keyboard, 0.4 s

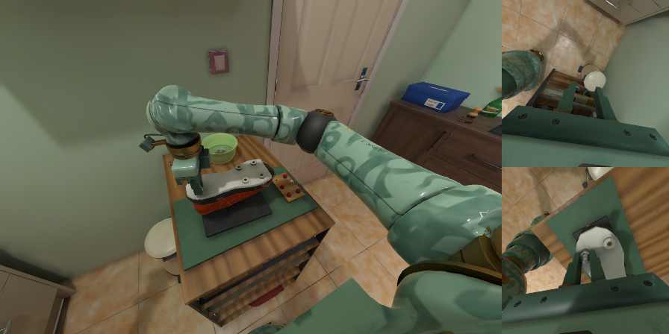R -140 342 292, 0 100 0, -14 0 99, 16. L -547 291 92, -11 99 9, -59 -14 79, 34. Base. Head -26 43. Camera 553, 0 68 74, 100 0 0

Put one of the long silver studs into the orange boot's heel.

R> a1 e52 x16
